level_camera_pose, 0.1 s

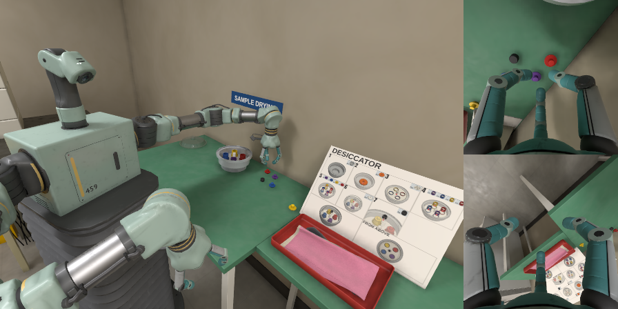R -60 480 379, 18 92 35, 44 -39 81, 80, tips 0 -48 147, 41 24 147, -42 24 147. L 205 527 1023, 5 100 4, -18 -3 98, 32, tips 0 24 147, 21 -12 146, -21 -12 146. Base. Camera 616, 1 44 90, 100 -3 0
R485620345518592535544461581080t500500500i500500500m500500500 L551632506505600504482497598032t500500500i500500500m500500500 B500500500

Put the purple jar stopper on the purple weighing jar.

L554635504505600504482497598032i499501500
